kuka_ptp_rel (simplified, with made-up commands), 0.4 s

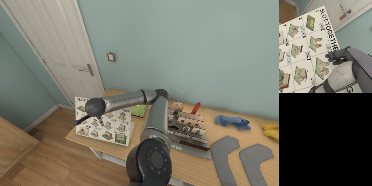R joints 114 97 79 140 -120 -100 87, 365 -328 275, 0 0 -100, 65 -76 0, 81, tips 13 -10 103, 18 89 104, 3 90 105, -11 90 102. Torso joints 830. Base. Head -75 40. Camera 73 -85 712, 20 -74 -64, -96 -27 0

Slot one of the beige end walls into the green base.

PTP_REL {A1 -3.02, A2 18.00, A3 4.38, A4 -0.90, A5 -3.79, A6 3.77, A7 -10.91}
SET_torso({t1 -2.5})
